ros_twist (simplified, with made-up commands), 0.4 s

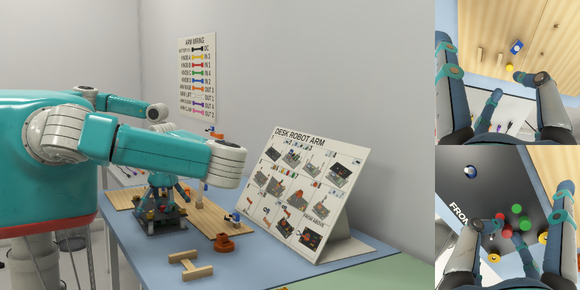R 338 -78 54, 2 10 -99, 9 -99 -10, 18, tips 0 -16 123, 86 0 117, 0 16 122, -80 0 120. L 499 278 72, 1 1 -100, -61 -79 -1, 26, tips 0 20 123, 92 0 112, 0 -19 123, -94 0 110. Base. Camera -148 -1095 450, 54 82 -19, 83 -55 -1

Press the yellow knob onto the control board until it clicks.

right_twist: {linear: {x: 0.003, y: -0.002, z: 0.034}, angular: {x: 0.00, y: 0.03, z: -0.17}}
right_gripper: {position: 0.022}
right_thumb: {thumb_x: 0.000, thumb_y: 0.000, thumb_z: 0.000}
right_index: {index_x: 0.000, index_y: 0.000, index_z: 0.000}
right_middle: {middle_x: 0.000, middle_y: 0.005, middle_z: 0.001}
right_ring: {ring_x: -0.014, ring_y: 0.000, ring_z: -0.008}
left_twist: {linear: {x: 0.000, y: 0.000, z: 0.000}, angular: {x: 0.00, y: 0.00, z: 0.00}}
left_gripper: {position: 0.029}
left_thumb: {thumb_x: 0.000, thumb_y: 0.000, thumb_z: 0.000}
left_index: {index_x: 0.000, index_y: 0.000, index_z: 0.000}
left_middle: {middle_x: 0.000, middle_y: 0.000, middle_z: 0.000}
left_ring: {ring_x: 0.000, ring_y: 0.000, ring_z: 0.000}
cmd_vel: {linear: {x: 0.000, y: 0.000}, angular: {z: 0.000}}
